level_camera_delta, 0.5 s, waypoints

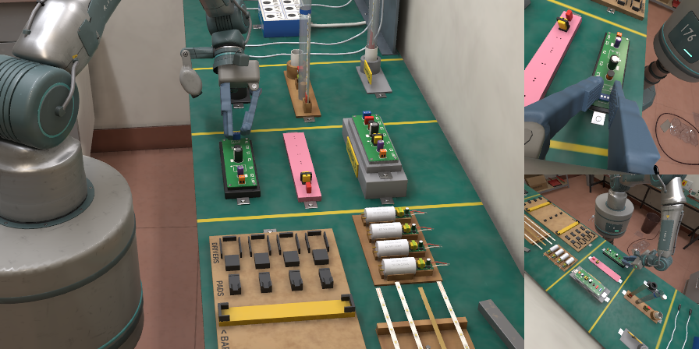R -64 882 1539, 5 70 -72, -100 -2 -9, 15. Camera 1734, 0 54 84, 100 0 0

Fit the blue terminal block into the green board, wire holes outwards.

R499503500500500500493
